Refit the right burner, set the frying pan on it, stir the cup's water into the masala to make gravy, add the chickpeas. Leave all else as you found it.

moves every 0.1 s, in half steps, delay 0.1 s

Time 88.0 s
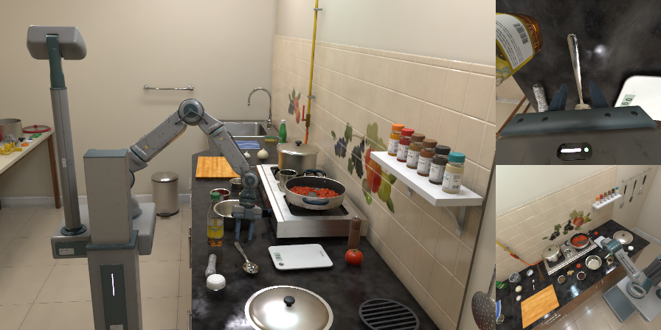C518 R502703625492595469597515521040e448585665

hold
R500500500
hold
hold
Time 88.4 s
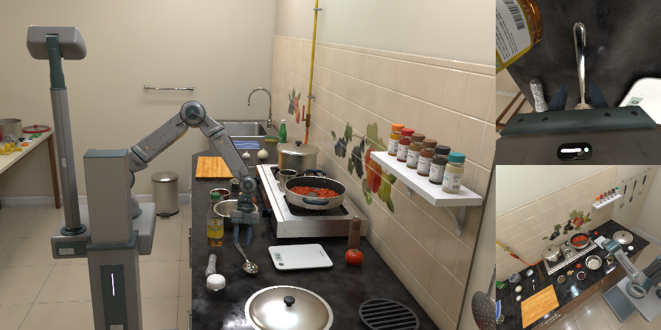C518 R500705622492593465595517525040e449586666

R500502500
R500506500
R499510498
R499512498
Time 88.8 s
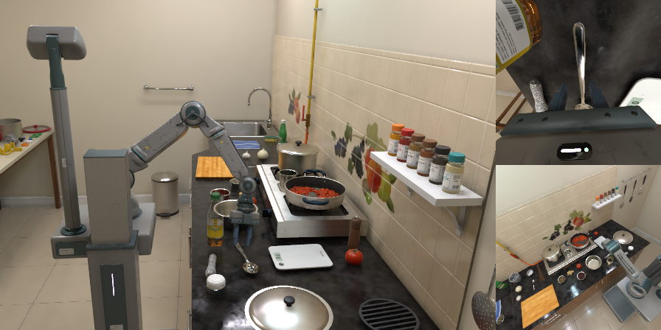C518 R500706622492593465595517525040e450587666

R499512498
R499512498
R499512498
R499512498
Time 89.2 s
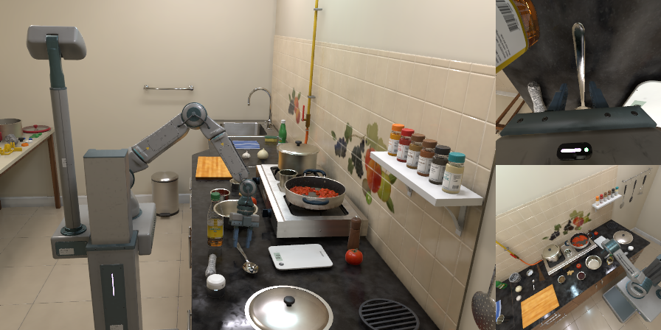C518 R500708621492593465595517525040e451588666

R498512501
R501512502
R500512500
R500512500
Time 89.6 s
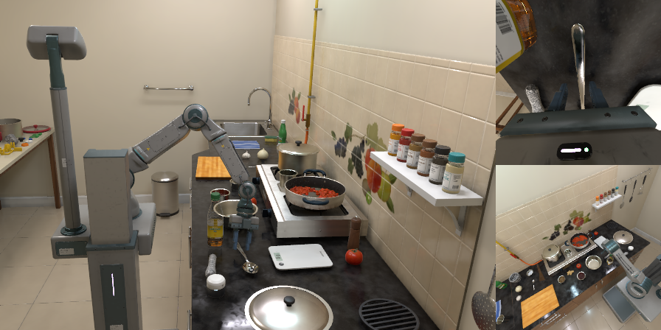C518 R500711621492593465595517525040e452590667

R500512500
R500512500
R500512500
R500512500
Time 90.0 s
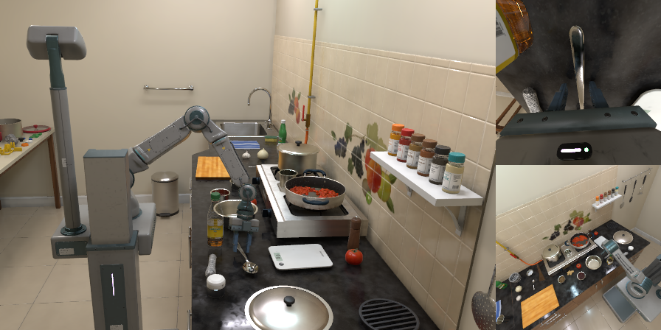C518 R500713621492593465595517525040e453592667

R500500500
hold
hold
hold
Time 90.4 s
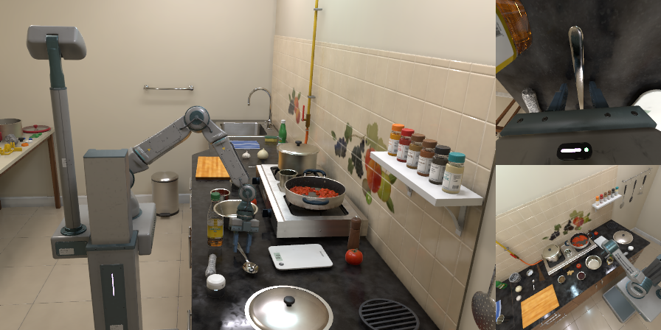C518 R500713621493593465595517525040e453592667

hold
hold
R498500501500500500460
hold
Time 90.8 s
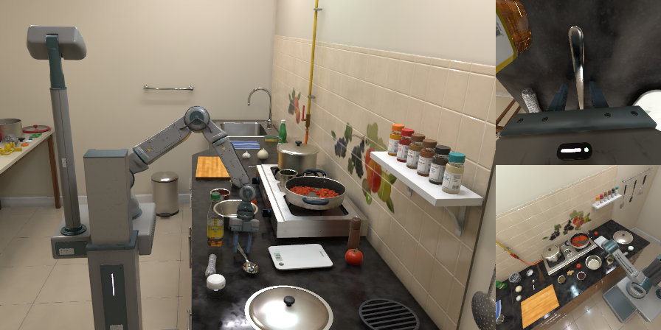C518 R500713621493593465595517525040e453592667

hold
hold
hold
hold
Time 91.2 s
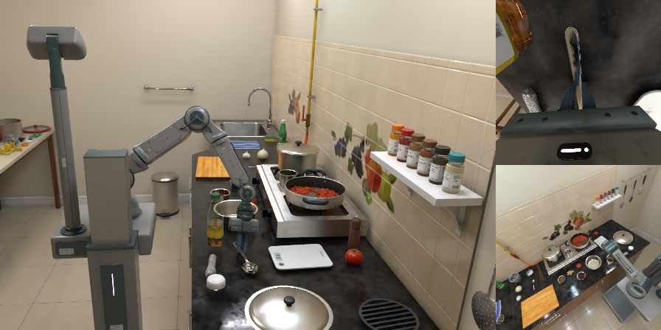C518 R500713621493593465595517525012e453592667

R500478500
R501454502500502500500
R504432516505510497500
R504424534511516494500
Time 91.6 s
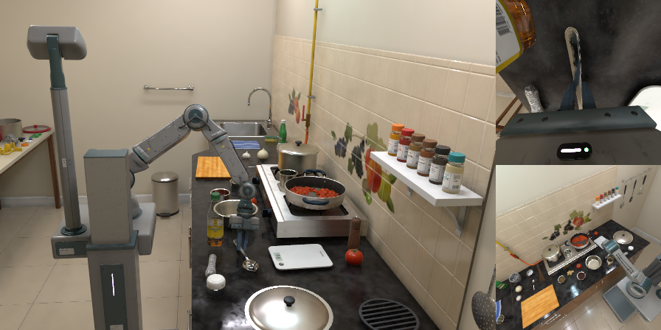C518 R500709621492593465596517524012e451589667

R509418547514524493500
R509416556518528491500
R511412564520532487500
R513406572522536486500
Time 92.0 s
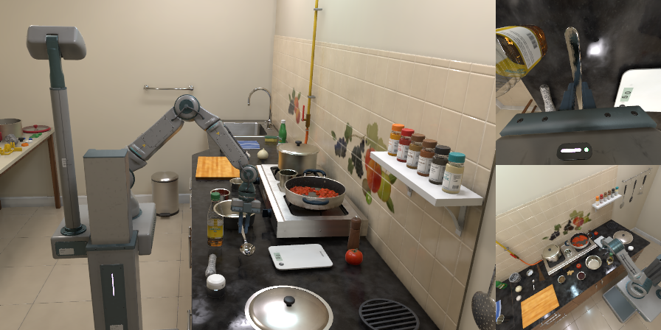C518 R502693630493597475599510511012e443579665

R515398580527542486500
R518394586528546485500
R519390589530548484500e440454484
R519388589531548482500
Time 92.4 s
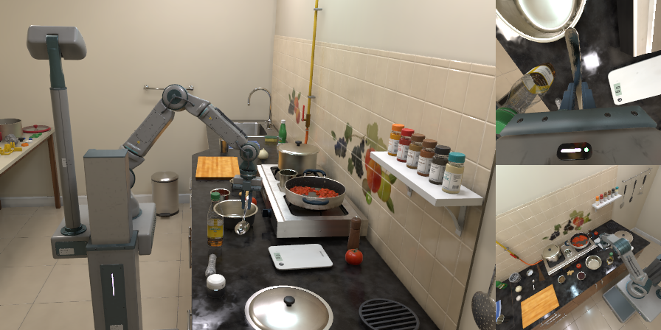C518 R505673646499600494599501483012e432569664

R526388588533546481500
R534390586533546481500
R547390586534544478500
R558392585536542474500
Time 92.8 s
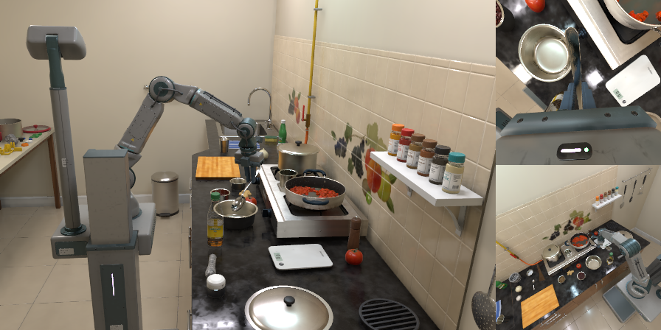C518 R510651663513598515587496451012e420562661

R573398579537540472500
R588404574539536471500
R607418564539530466500
R623432551539524462500
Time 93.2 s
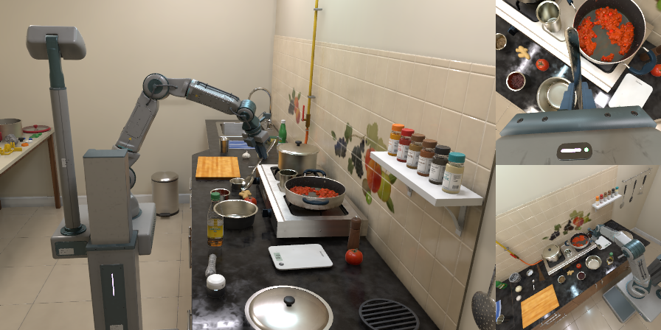C518 R524630680537587532569497428012e416560661

R636448535536518456500
R643460527533514456500
R643474520531512457500
R635486517529510460500
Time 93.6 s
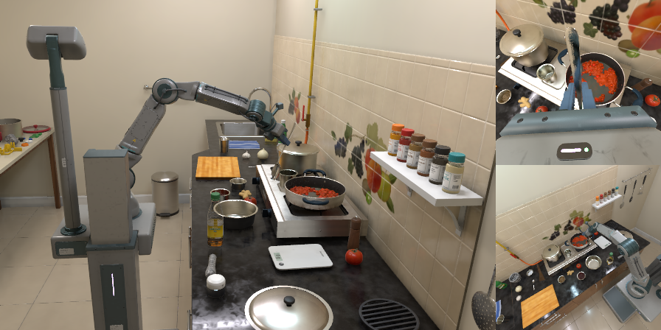C518 R550618689563563545558499419012e426565661

R607514510522508468500e575552470
R573540505515506476500
R536560499
R512570498
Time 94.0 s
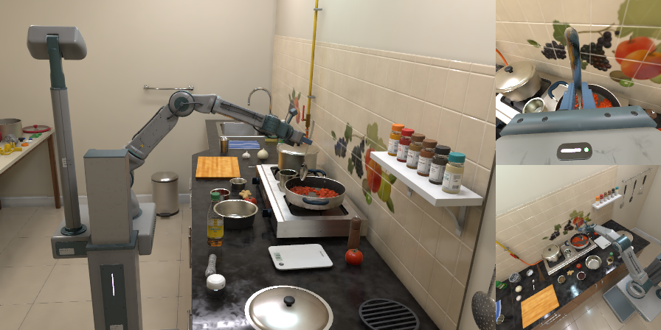C518 R572619691577539550554501416012e441575656

R502568499500500500500
R499556498
R499532498
hold
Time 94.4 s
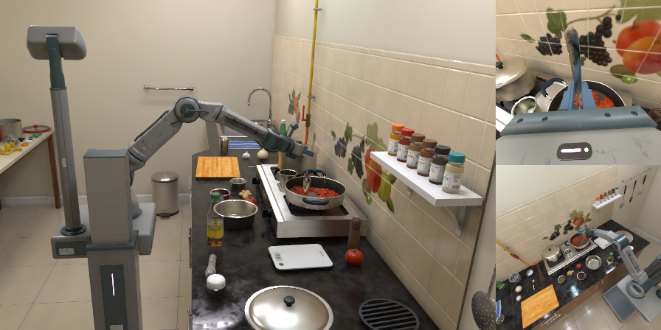C518 R573632691578537549553501415012e445579654

hold
hold
hold
R498502501
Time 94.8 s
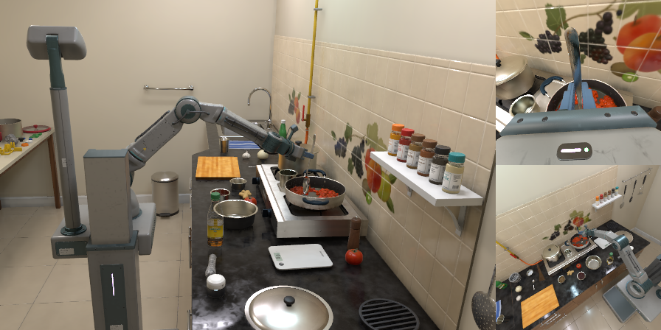C518 R573633691578538550553501415012e446579654

R498506501
R500512500
R500514500
R500512500
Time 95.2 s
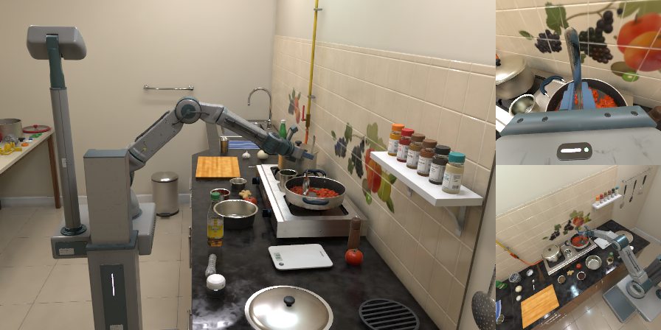C518 R573634691578538549553501415012e446579654

R500510500
R499510498
R499510498
R498506501
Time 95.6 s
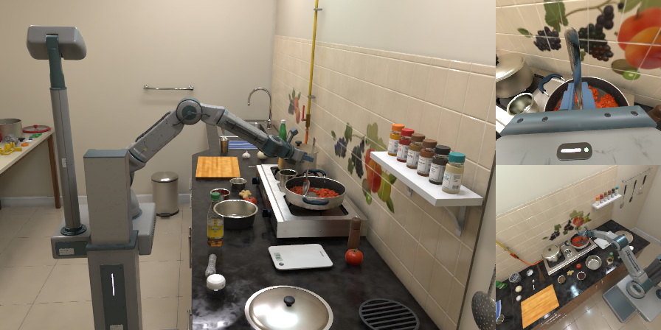C518 R573637691578538550553501415012e447580654

R498506501
R500506500
R500508500
R500506500
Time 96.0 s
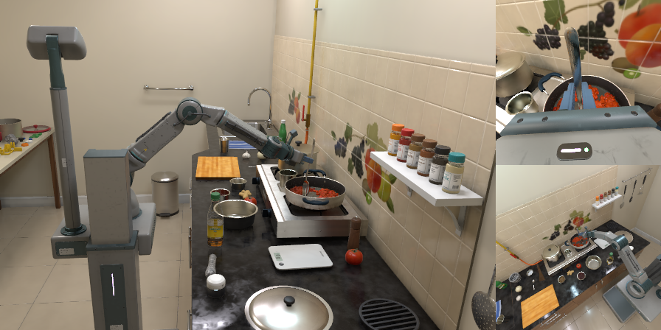C518 R573639691578538550553501415012e447581654

R498506501
R500506500
R500508500
R500508500
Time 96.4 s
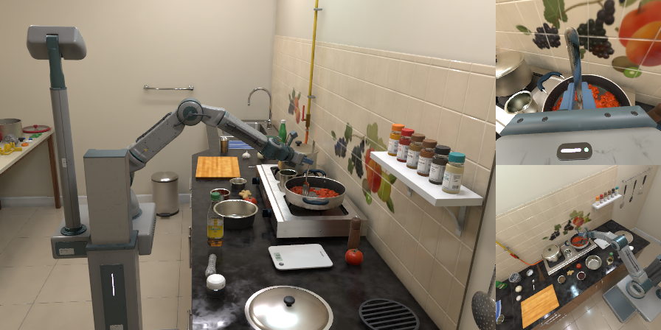C518 R573640691578538550553501415012e448581654

R499508498
R500500500
hold
hold
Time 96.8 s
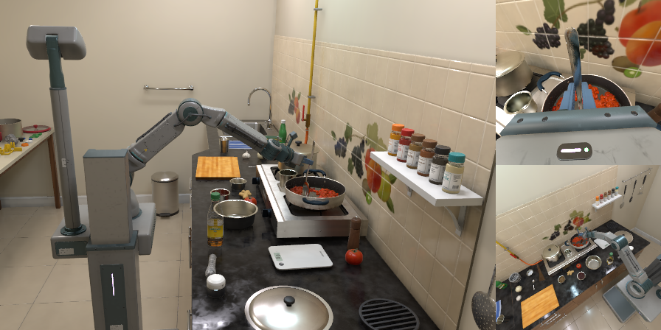C518 R573640691579537550553501415012e448582654

hold
hold
hold
R497498495
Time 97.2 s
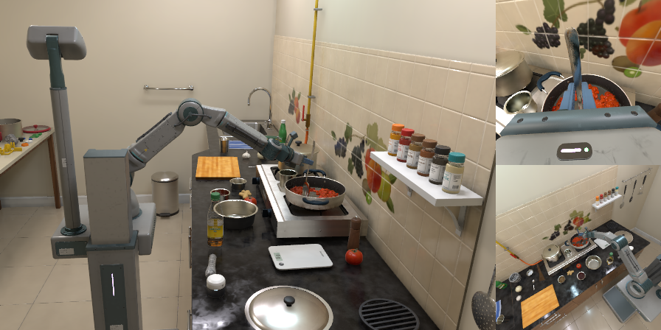C518 R573640691578537550553501415012e448581654

R493498465499500498500
R494496433
R533496420
R577496435
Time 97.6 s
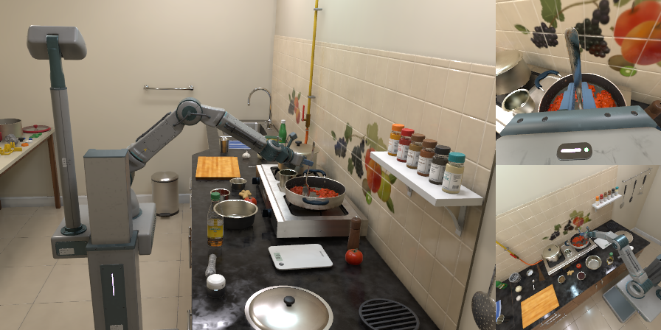C518 R572640685579537549553500415012e447580652

R609502479
R610502524
R588498569
R562498596501502497500
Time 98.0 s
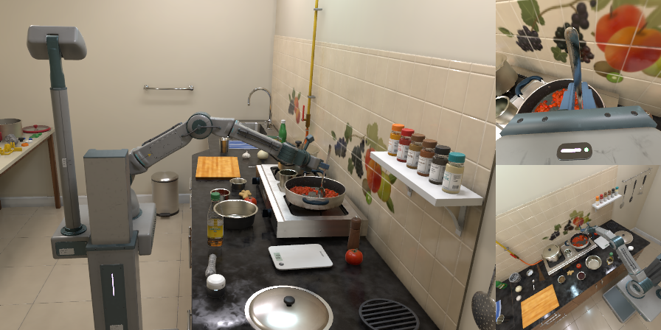C518 R590640679578538550554500416012e459596651

R523498614
R488496615
R447492602
R417494579
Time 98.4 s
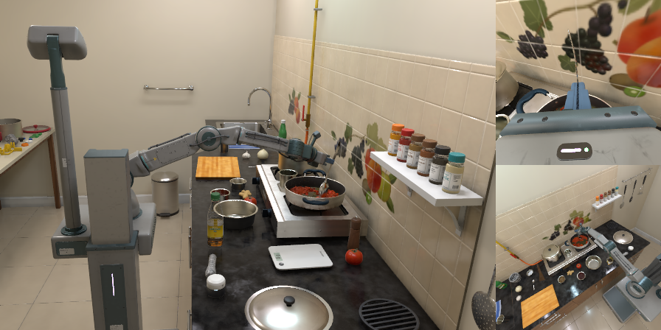C518 R597640699579537549553500415002e463608662

R393496542e433386497
R384498506e428390483
R392500466
R409500433
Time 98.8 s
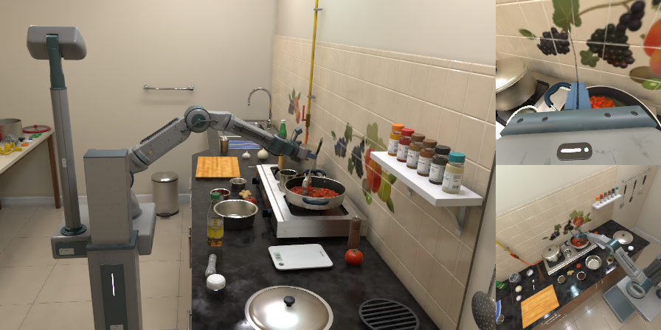C518 R578640709579536549553500415002e451587663

R441500404
R476500389
R520500386
R552502396
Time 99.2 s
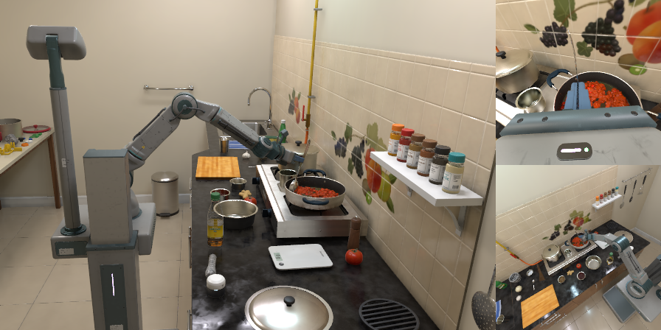C518 R565639693579536549553500415002e442576657

R583502421
R601502452
R613500495
R610498533
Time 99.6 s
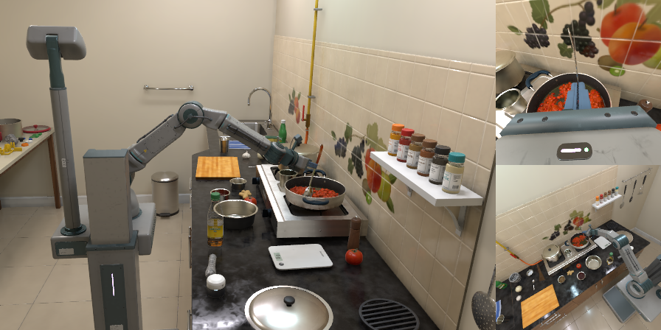C518 R579640677579537549553500415002e451585650

R589498571
R562498596
R522498615
R487496617
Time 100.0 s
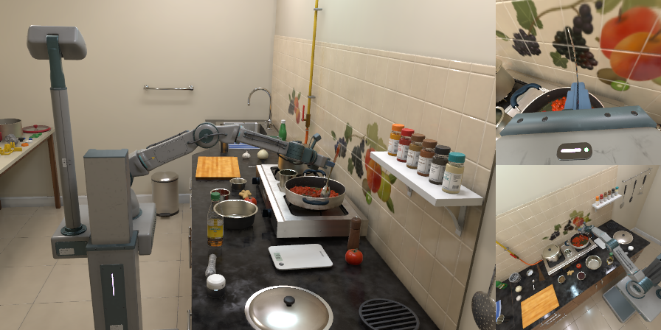C518 R597640687579538549553500415002e464606656

R447494602
R419494578
R394496544e432388499
R385498508e427390486
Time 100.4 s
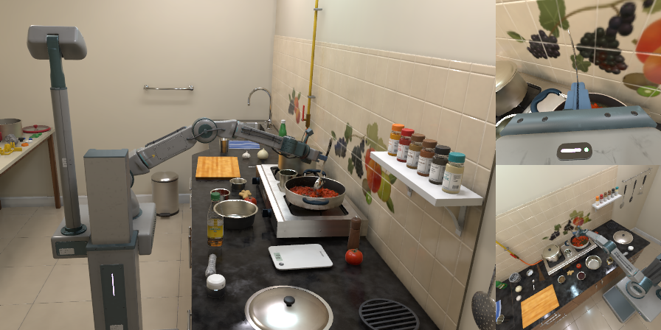C518 R589640708579537549553500415002e458599665

R392500466
R409500433
R442502402
R475500387
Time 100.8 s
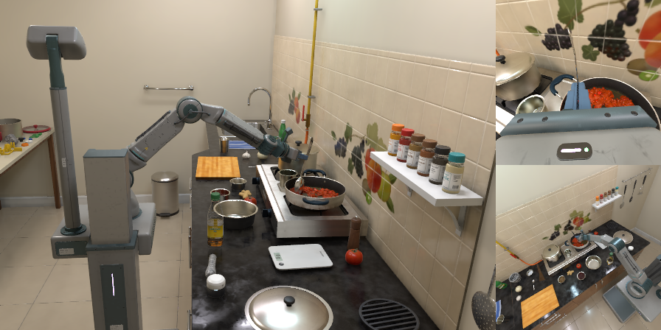C518 R568640704579537549553500415002e444579662

R519500384
R553500398
R585500424
R602502454
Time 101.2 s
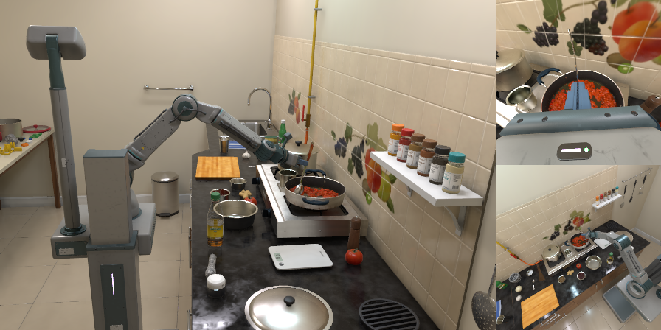C518 R569640682579537549553500415002e445578653

R612500494
R609500531
R589498571
R562498596
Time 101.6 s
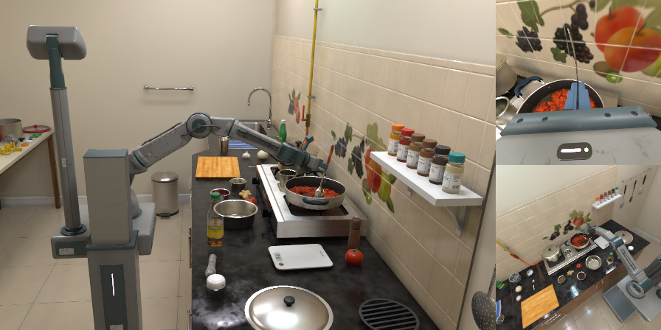C518 R590640679579537549553500415001e459596652

R522496615
R487498617
R447496602
R418496576
